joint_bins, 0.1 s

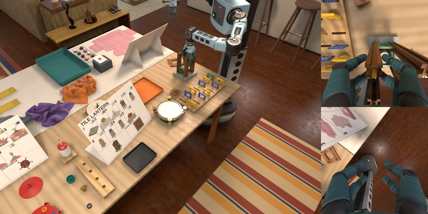R joints 100 82 -88 124 -82 98 -29, 379 -320 275, 1 0 -100, -31 -95 -1, 36, tips 19 -26 131, 19 26 131, -19 26 131, -19 -25 131. L joints 74 60 -80 118 -99 91 -4, 417 219 169, -1 1 -100, 48 -88 -1, 31, tips 19 23 131, 19 -24 131, -19 -10 127, -19 9 127. Torso joints 745. Base. Camera 979 1539 1157, -17 -67 -72, -97 26 -1

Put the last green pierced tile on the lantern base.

128 128 128 128 128 128 128 83 128 128 128 128 128 128 128 128 128 128 128 128 126 128 127 127 126 126 128 71 128 128 128 128 128 128 128 128 128 128 128 128 128 128 128 128
